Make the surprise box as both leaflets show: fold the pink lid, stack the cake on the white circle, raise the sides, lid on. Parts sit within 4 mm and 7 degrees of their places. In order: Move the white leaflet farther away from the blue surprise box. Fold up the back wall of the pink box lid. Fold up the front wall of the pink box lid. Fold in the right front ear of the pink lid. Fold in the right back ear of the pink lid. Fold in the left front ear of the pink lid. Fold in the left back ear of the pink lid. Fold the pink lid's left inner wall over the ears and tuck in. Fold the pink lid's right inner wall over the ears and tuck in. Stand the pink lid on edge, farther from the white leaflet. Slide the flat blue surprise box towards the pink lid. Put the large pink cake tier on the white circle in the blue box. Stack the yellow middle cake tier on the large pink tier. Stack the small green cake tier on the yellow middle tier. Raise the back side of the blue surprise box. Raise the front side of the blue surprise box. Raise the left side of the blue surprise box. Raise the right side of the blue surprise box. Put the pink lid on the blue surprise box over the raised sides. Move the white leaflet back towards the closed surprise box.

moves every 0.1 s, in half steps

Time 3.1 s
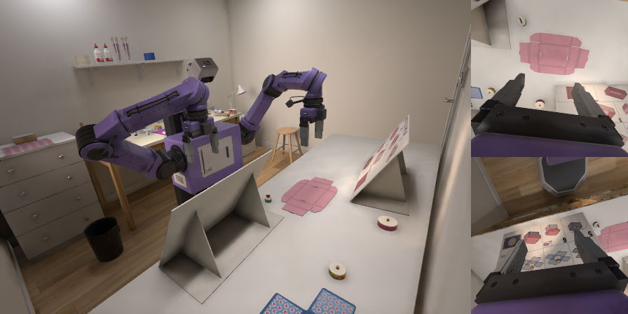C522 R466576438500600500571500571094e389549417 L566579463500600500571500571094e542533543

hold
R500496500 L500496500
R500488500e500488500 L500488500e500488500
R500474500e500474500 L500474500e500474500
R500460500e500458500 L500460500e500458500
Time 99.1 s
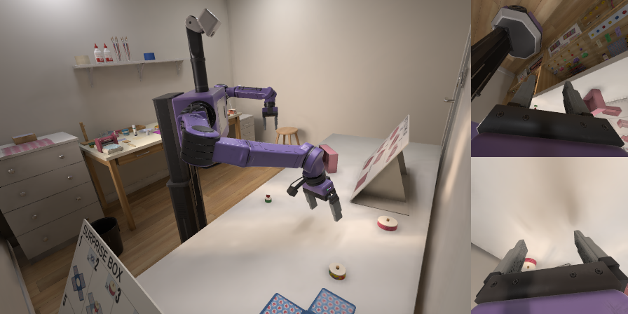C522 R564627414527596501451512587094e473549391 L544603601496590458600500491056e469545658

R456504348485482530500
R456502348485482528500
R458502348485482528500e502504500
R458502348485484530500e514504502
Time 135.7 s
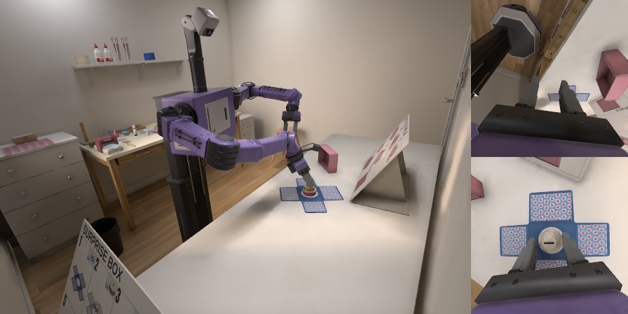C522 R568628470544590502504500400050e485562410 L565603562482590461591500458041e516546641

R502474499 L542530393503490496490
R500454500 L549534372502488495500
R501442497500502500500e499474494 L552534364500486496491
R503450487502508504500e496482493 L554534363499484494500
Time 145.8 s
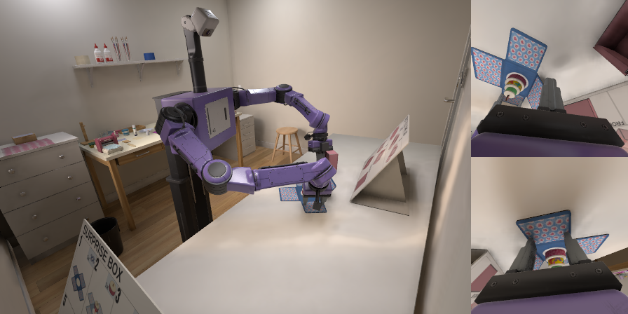C522 R565638450506587550401500511056e479585415 L585624494501598479598504521000e561548582

L451540576526464507500
L448542571526464507500e497490520
L448544565527466504500e498496510
L450544557526468503500
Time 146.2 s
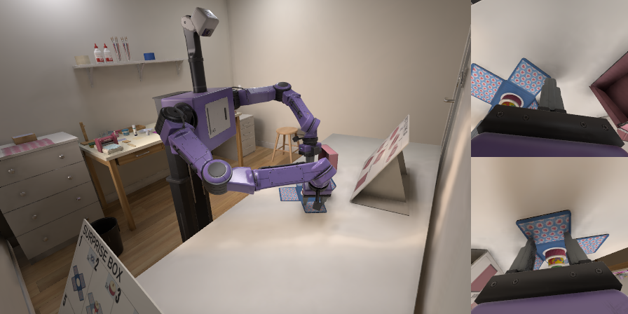C522 R565638450506587550401500511056e479585415 L576631506500600494591502542000e560546586

L460536540522476500500
L471526526516482501500
L484514513
hold
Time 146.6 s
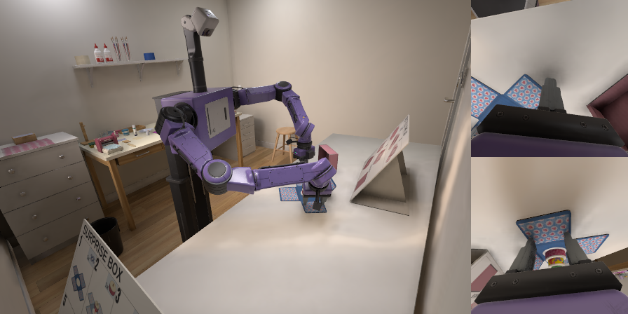C522 R565638450506587550401500511056e479585416 L571635511500600503586498551000e560545585

hold
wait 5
L504502498
hold
hold
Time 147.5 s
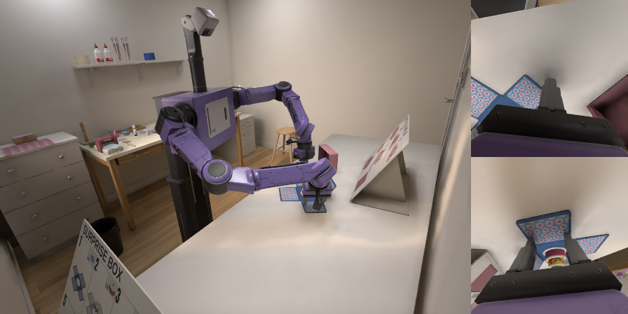C522 R565638450506587550401500511056e479585416 L571636511500600503586498551000e561546585

hold
R500512500 L494516496502496499500
L487528496502494499500
L487532496
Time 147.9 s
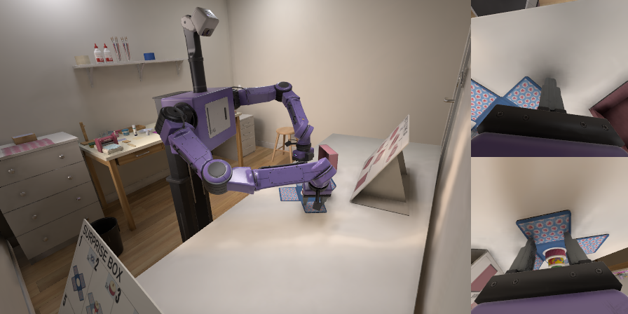C522 R565638450506587550401500511056e479585416 L570638511501600504585498552000e561546583

L493524495
L499514489
L501508488
L502504486
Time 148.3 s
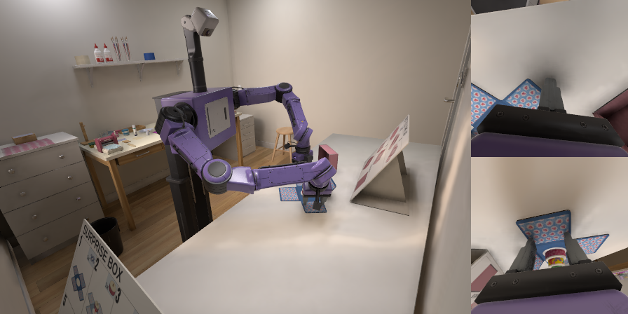C522 R565638450506587549401500511056e479585416 L569640510501600504585497553000e561547582

L502504486
L501500488e501510497
L503494492e500504500
L503484492
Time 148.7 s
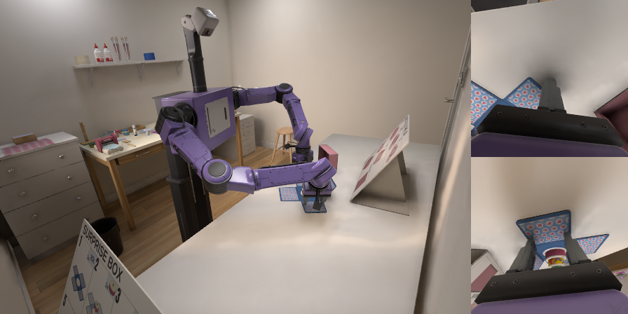C522 R565638450506587549401500511056e479585416 L569640509501600504585497553000e561548581

L502472490
L499460485
L499452476
L498446465
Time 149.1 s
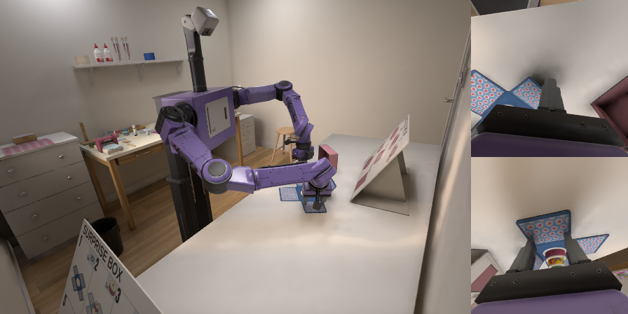C522 R565638450506587549401500511056e479585416 L569633507501600505585497553000e561544581

L496444453e500478478
L496448439
L497456432
L496466430
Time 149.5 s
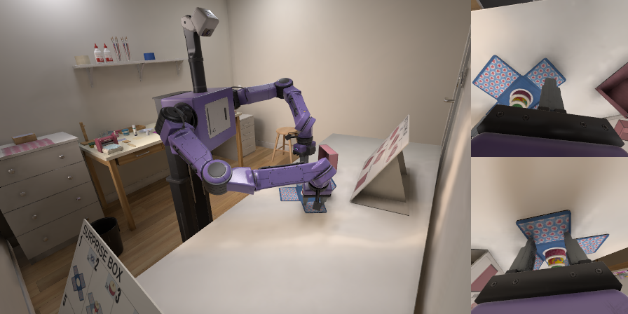C522 R565638450506587550401500511056e479585415 L568624497501600504585497553000e561541575

L496480430
L495494433e497506441
L497504437
L498508447
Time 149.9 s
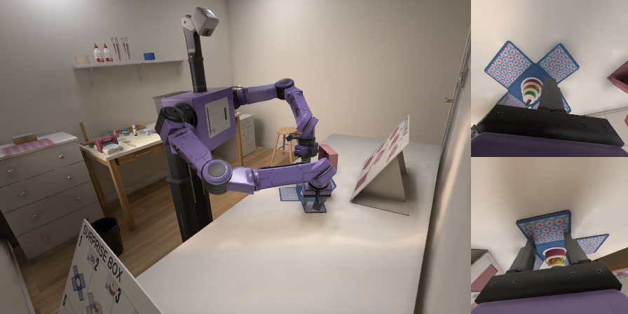C522 R565638450506587550401500511056e479585415 L567623486500600504585497553000e560540564

L500510464
L502502504
L505494545
L508494579e508492581
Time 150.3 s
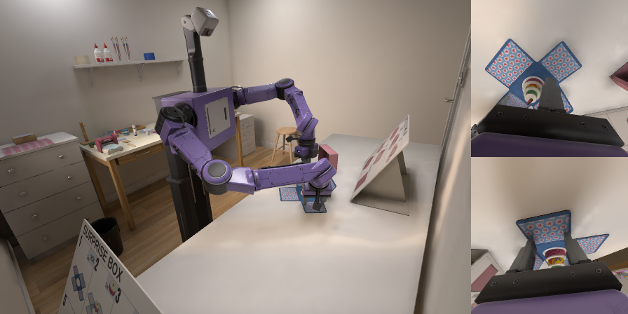C522 R565638450506586550401500511056e479585416 L567623488501600504585497553000e560540563

L511500593
L509492589
L504480574498502501500
L478478540492510502500
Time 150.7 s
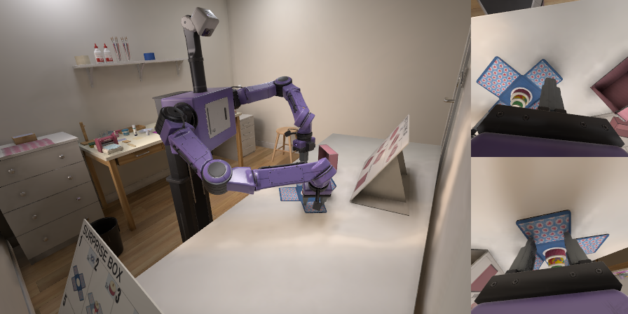C522 R565638450506587550401500511056e479585415 L568621502501600502585498552000e561539578

L451490505485522501500
L430504477480530501500e499518525
L423514463478534500500
L421520455477534498500
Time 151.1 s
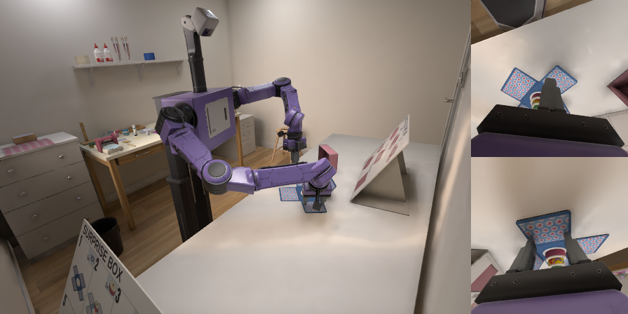C522 R565638450506587550401500511056e479585415 L557621499500600491593503537000e560540584

L423522449479536497500
L425526444478534496500e505528475
L428528438478534496500e505538466
L433532433478534496500
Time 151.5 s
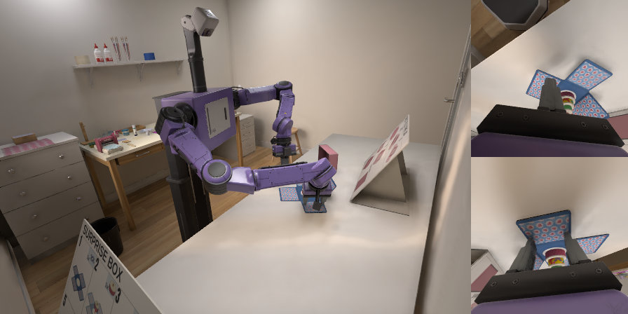C522 R565638450506587550401500511056e479585415 L545625491500598480598504519000e561544580

L435534430478534496500
L441536427478532496500
L450534429479530495500e499546453
L463528440484524495500e498536461
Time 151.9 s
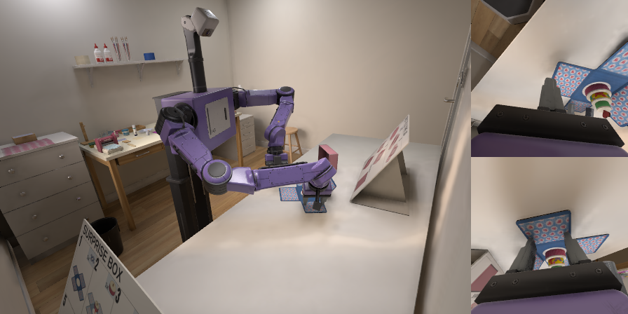C522 R565638450506587550401500511056e479585415 L534631477497594467600502497000e561551571

L477520455487518496500e496530471
L489512474
hold
hold
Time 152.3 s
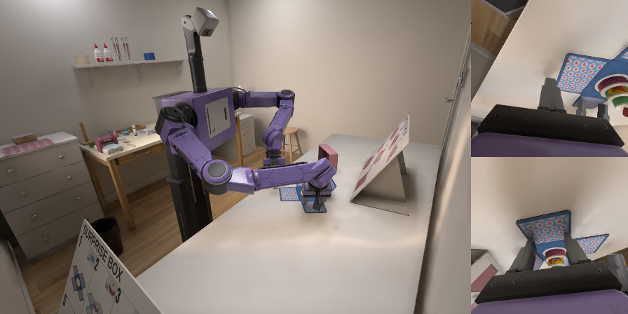C522 R565638450506587550401500511056e479585415 L531633473497593463600500491000e561555568

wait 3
L503502501
hold
L503502501
hold
hold
L504520500
R500514500 L504538500
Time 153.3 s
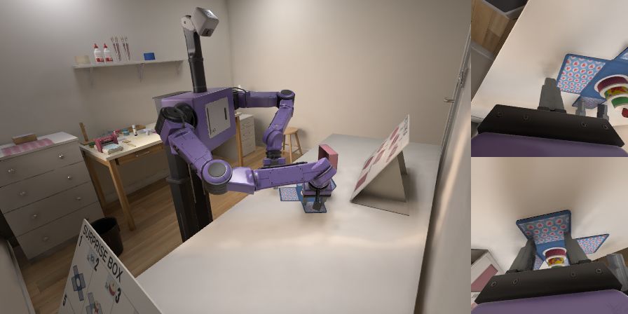C522 R565638450506587550401500511056e479585415 L531634473497593463600500491000e561555568

L504542500
L506528499
L511514499
L514508497
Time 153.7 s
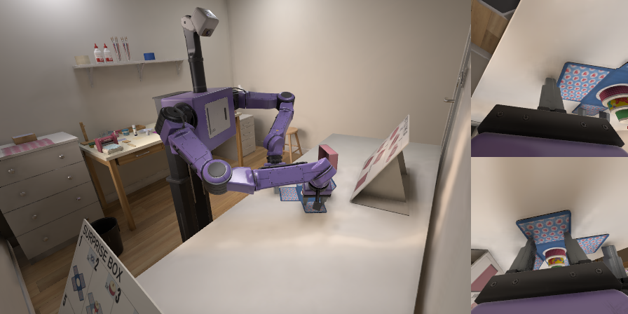C522 R565638450506587550401500511056e479585415 L532639473497593463600500491000e561558567

L514506497
L518504495
L514500497
L512496496e500502504
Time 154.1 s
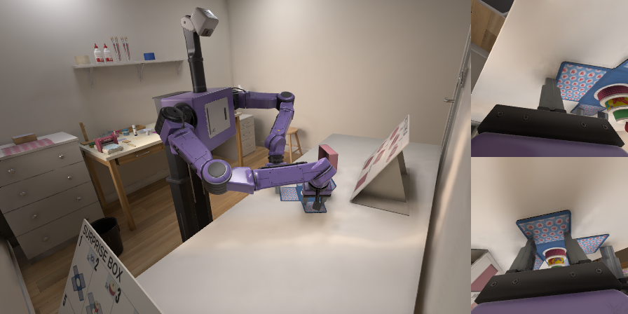C522 R565638450506587550401500511056e479585416 L533639473496593463600501491000e561557567

L510484497e501496506
L512472496e503486510
L518460495e503480510
L524452495
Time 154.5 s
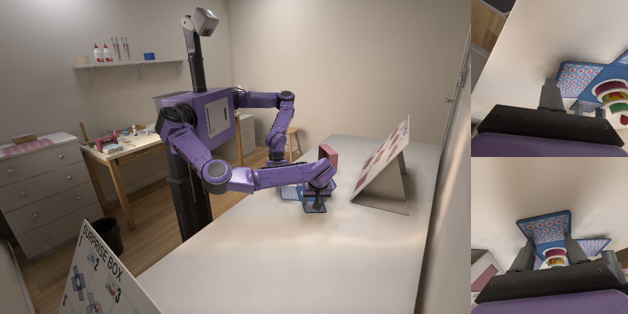C522 R565638450506587550401500512056e479585416 L534635473496593463600501491000e561556569

L535446494
L546446493
L558448491
L569454490
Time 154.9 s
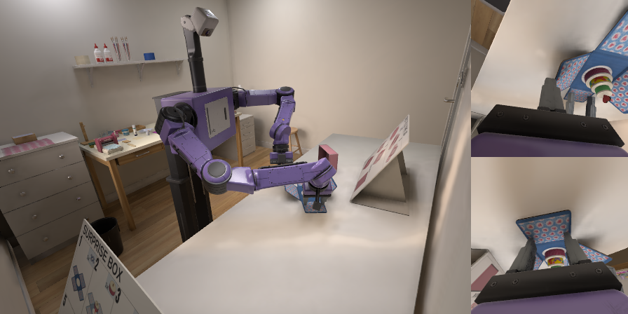C522 R565638450506587550401501512055e479585416 L540626473496593463600501491000e561550571

L577468488e501490515
L581484488e500504509
L574498492
L566504493
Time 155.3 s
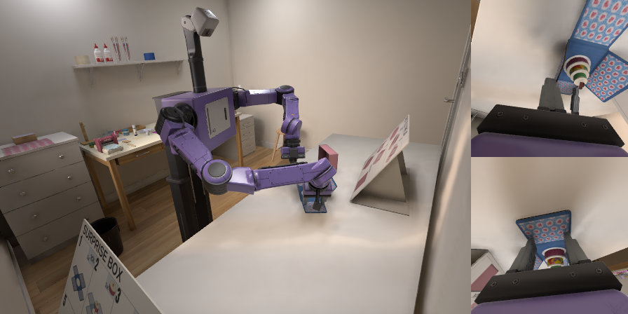C522 R565638450506587550401500512055e479585415 L552621471496593463600501491000e561550572

L554508495
L538510496
L500502500
L459494503e500492504
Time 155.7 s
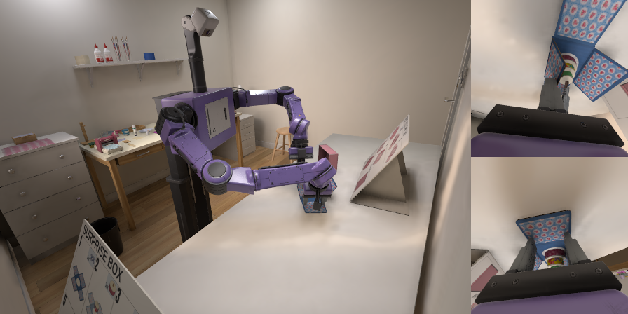C522 R565638450506587550401500512055e479585415 L559622471496593463600500491000e561550572

L424496505e498490501
L409500506e502494495
L411492507e500486496
L428478512e500480500
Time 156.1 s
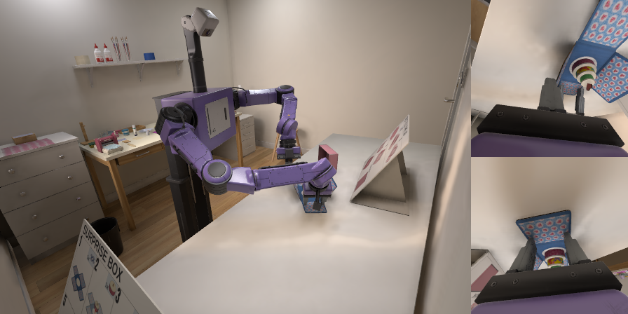C522 R565638450506587550401500512055e479585415 L544621472497593463600500492000e561549572

L469476540506490504500e499472525
L509484572512480505500e497476551
L541498594518472509500e495482574
L556508597518468509500
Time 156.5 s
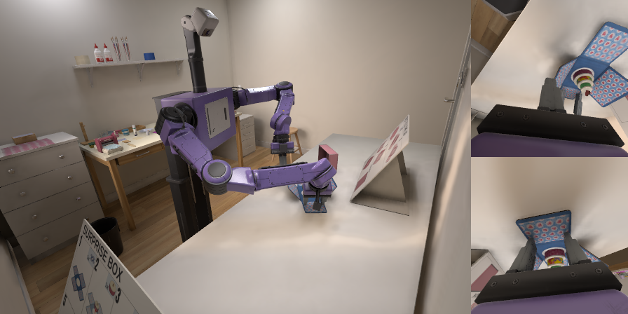C522 R565638450506587550401500512055e479585415 L542618482498594467600502501000e561545579

L560516593521466510500
L563526585522464507500
L564532577523464506500e493496535
L565538570525466505500e496504522
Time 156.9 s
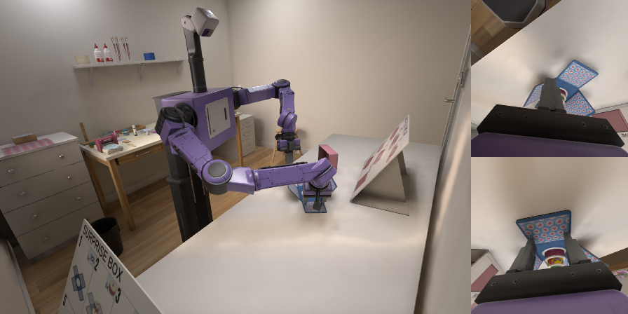C522 R565638450506587550401500512055e479585415 L553622497500598478597505522000e560543589

L566544563527466504500
L565548557527466504500
L565550548526466503500
L558550540525468501500
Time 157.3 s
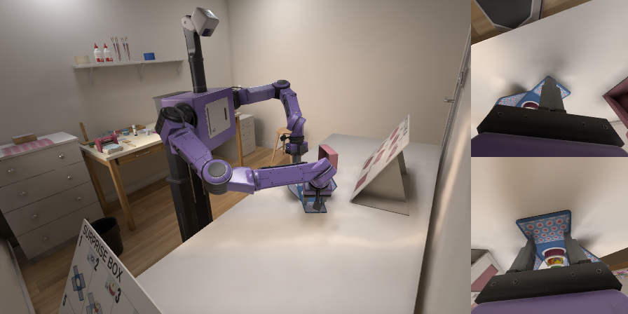C522 R565638450506587550401500512055e479585415 L564629507500600493591503542000e560544589

L547542526521476501500
L533530517515484499500
L520516508509492500500
Le501508497
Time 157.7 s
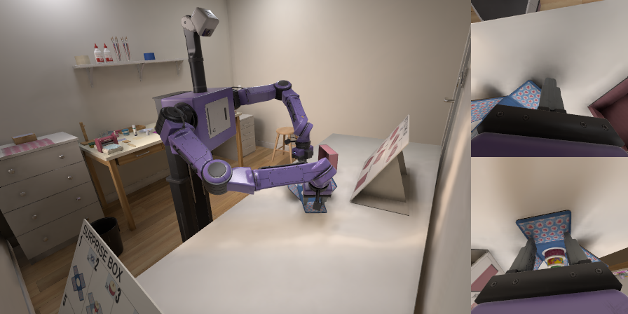C522 R565638450506587550401500512055e479585415 L570635511500600503585498552000e560544584

L504502500502498499500
hold
hold
hold
hold
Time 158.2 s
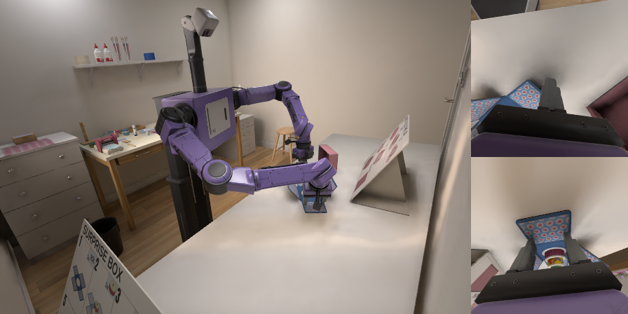C522 R565638450506587550401500512055e479585415 L570635511501600504585498553000e560545584

hold
L506518495500504500500
L511532490500506500500
L511532486
L507518483
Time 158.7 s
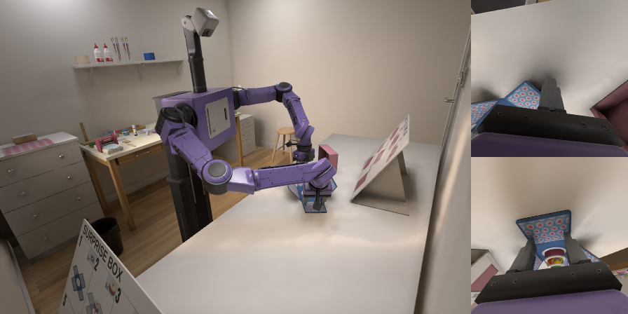C522 R565638450506587550401500512055e479585415 L571639510501600504586498551000e561547582

L501498484
L500482487
L501466484
L499456476
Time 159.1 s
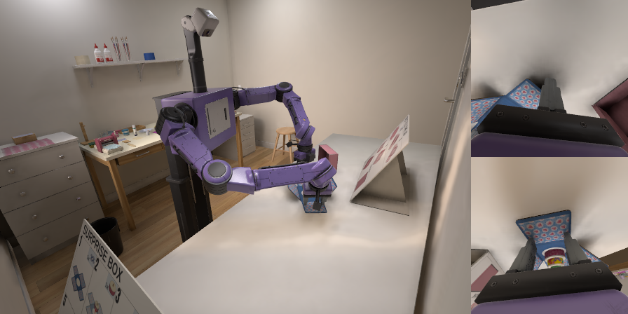C522 R565638450506587550401500512055e479585415 L571637508501600504586497551000e561546581

L498448465e500480487
L495444455
L494448445
L494454436
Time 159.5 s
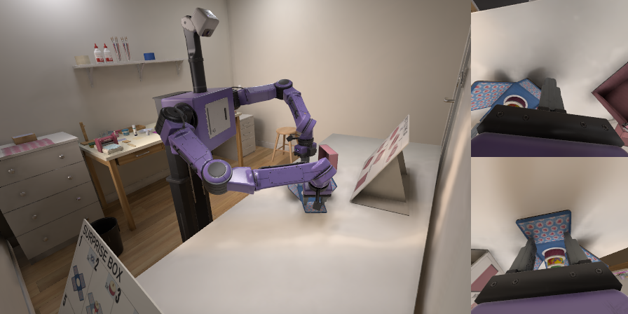C522 R565638450506587549401500512055e479585415 L571628503501600504586497551000e561542577

L493466429
L494478427e498496438
L493492429e497508441
L493502437e496514444
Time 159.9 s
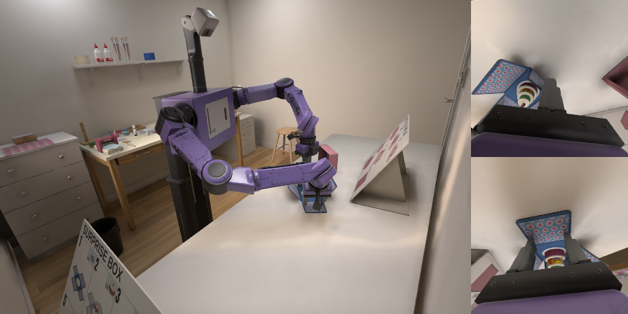C522 R565638450506587550401500512055e479585415 L569623490501600504586498551000e561540567

L495508446e494510449
L497510463
L503502501
L508494543
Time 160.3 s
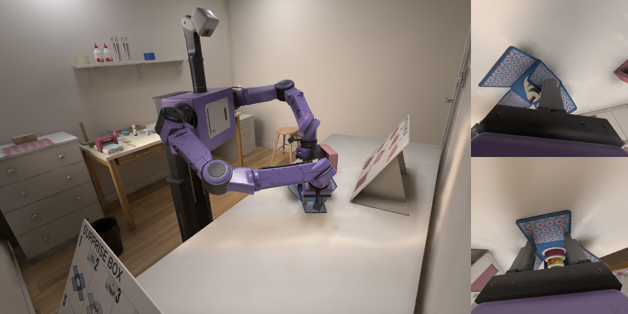C522 R565638450506586550401500512055e479585415 L568624483501600504586497551000e560541560

L513496579e508490577
R498512501 L514500594e506496591
R497504499 L512492590
R496496497 L508478574498502501510
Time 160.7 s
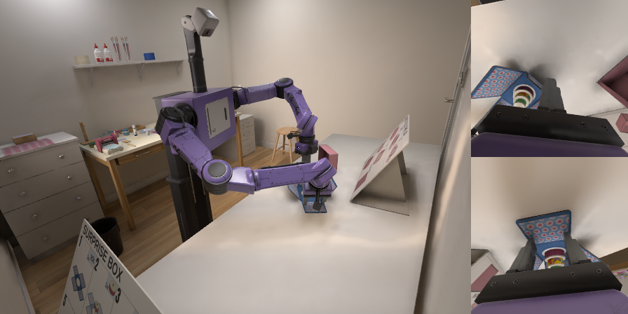C522 R565638450506587550401500512055e479585415 L570623496501600503586498551000e561540574

R496480497 L506472538491512500506
R497466495498502501486 L501476502482522500500
R497464486491512505500 L498482474475532499500
R498478474481524507483e494484483 L498488465472534498514
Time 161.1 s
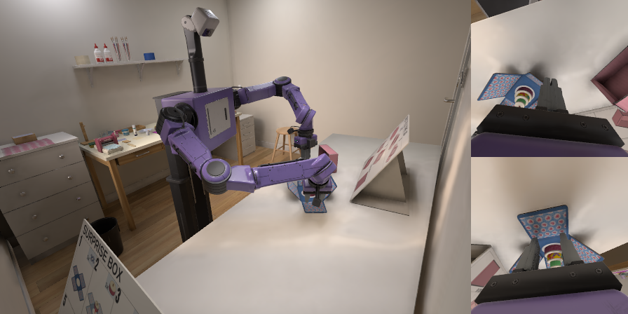C522 R565634449506587548401500513042e478583413 L571618501501600494591502541002e560539583

R497492463474532511500 L496490462471534497500
R496500462472534512486 L497492459470534495511
R495504460472534512500 L494496456470534495500e499534521
R495506460471536513486 L495500455470534495511
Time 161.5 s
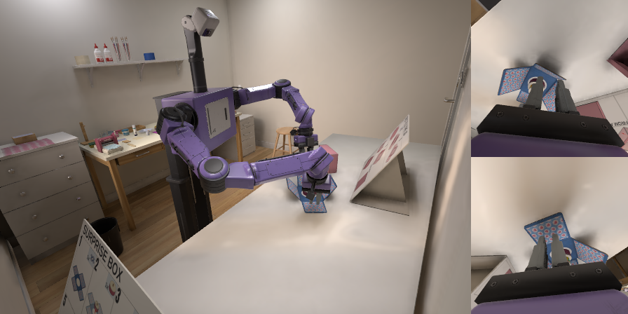C522 R564633442508594533406497533014e477580410 L570617494500597477598505521026e560543587

R495506460471536513500 L494504454469532496500
R495506460471536513500e510486497 L496512453468532494513
R495508460471534513500e512488501 L494526454470532493500
R494508462472534512500e513490504 L494542456471530492505
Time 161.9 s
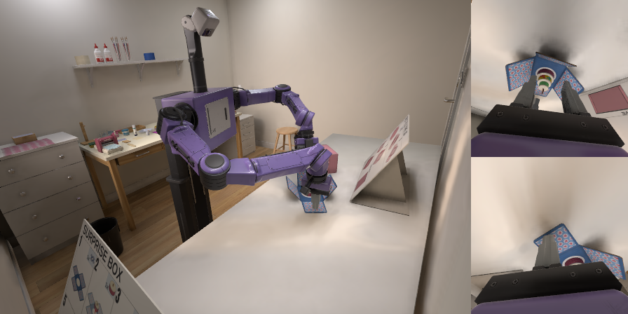C522 R563634436506599514415497553000e478577410 L569619486497592461600504501050e560550588

R495506464474532511500 L494568462477524494500
R494506467476528510500 L495590473482516496500
R496504475481522507500 L497588486
R496504484487514505500 L498570496e495542491
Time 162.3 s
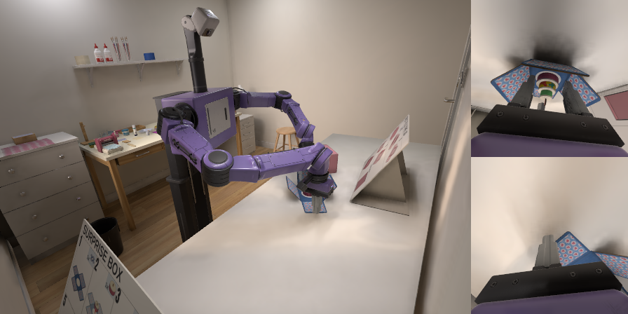C522 R562636430501600500425501567000e481574410 L569632480494587451599500489055e560559586

R498500492493508504500 L500546500e496526497
R498500496 L498532501
L500522500
L500518500500500500500
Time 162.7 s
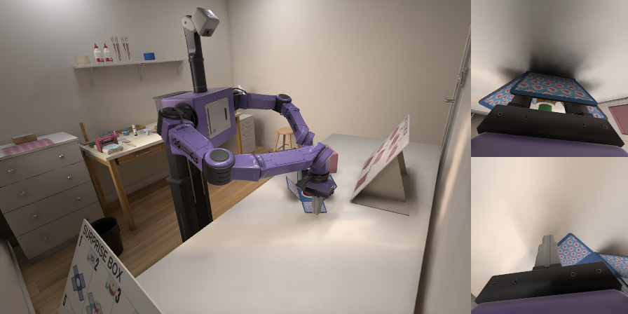C522 R562636429499600496428502569000e481574411 L568638480494587450599500489055e559562585

L500514500
hold
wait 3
R502502499
R504502498
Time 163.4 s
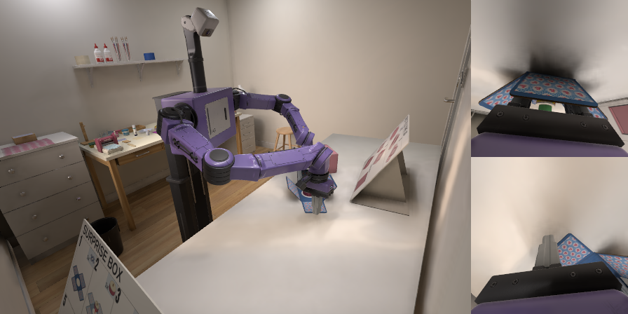C522 R562636429499600496428502569000e481574411 L568638480494586450599500489055e559562586

hold
hold
R502502499
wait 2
R504516500500498500500
R508528503500496500500
